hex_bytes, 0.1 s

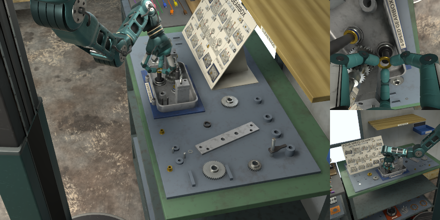R -30 1003 1348, 0 100 0, -77 0 64, 23, tips 0 -21 136, 17 10 136, -16 9 136. Base. Camera 1941, -1 66 75, 100 1 0

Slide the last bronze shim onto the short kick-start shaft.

800800800800800800F18800800800800800800800800800800800800
